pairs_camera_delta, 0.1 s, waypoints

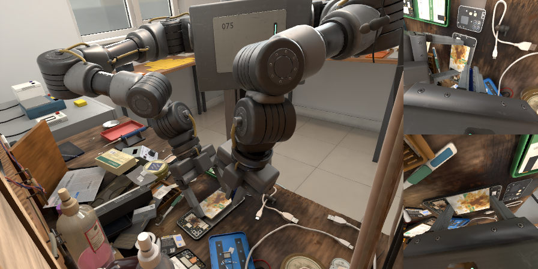R 28 154 569, 45 89 7, 72 -41 56, 84. L 68 131 509, -13 73 67, 68 56 -48, 8. Base. Camera 425, -11 -88 -47

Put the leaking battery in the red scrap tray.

R: position x=+0 y=+1 z=+0 rotation rx=-0.7 ry=-0.2 rz=+0.5 grip=-8 | L: position x=+0 y=-2 z=-4 rotation rx=+0.3 ry=-0.6 rz=+0.0 grip=-8 | base forward=+0 left=+0 turn_left=+0.1
